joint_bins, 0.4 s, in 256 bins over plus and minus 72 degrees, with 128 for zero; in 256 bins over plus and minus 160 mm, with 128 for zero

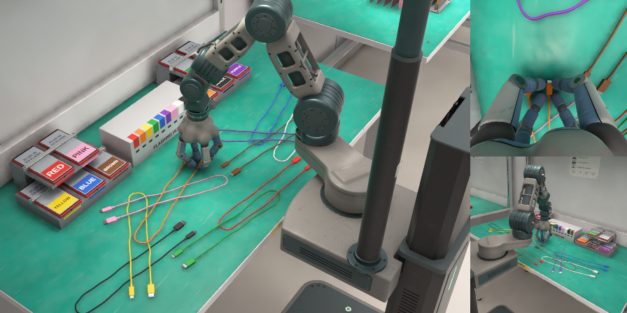R joints 26 -44 23 124 0 33 -129, 516 30 18, 0 0 -100, -84 54 0, 24, tips 0 -21 158, 21 0 157, 0 21 157, -21 0 157. Torso joints 559. Base. Camera -368 1107 1201, 44 -63 -64, -82 -58 0

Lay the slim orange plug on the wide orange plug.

128 128 129 128 128 128 128 22 128 132 128 128 128 128 128 124 128 132 128 128 128 128 128 128
